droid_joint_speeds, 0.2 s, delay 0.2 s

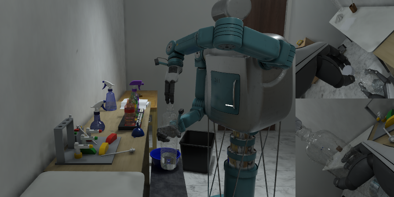R joints 9 -1 -28 87 109 -16 -17, 481 81 847, 17 98 6, 98 -17 -1, 39, tips 14 16 123, 20 75 125, 3 66 128. L joints 116 9 -103 101 83 -107 143, 477 62 998, 0 -1 -100, -57 -82 1, 23, tips 15 -25 124, 24 -63 125, 6 -63 125. Torso joints 268. Base. Camera 1001 952 1225, -42 -88 -21, -90 43 -2

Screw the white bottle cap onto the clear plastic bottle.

[0.01, 0.02, -0.03, 0.03, -0.01, 0.03, 0.04, 0.74, 0.000, 0.000, 0.000, 0.000, 0.000, 0.000, 0.000, 0.000, 0.000, 0.06, -0.04, -0.13, 0.00, 0.05, 0.13, 0.04, 0.91, 0.000, 0.000, 0.000, 0.000, 0.000, 0.000, 0.000, 0.000, 0.000, -0.007, 0.000, 0.000, 0.00]
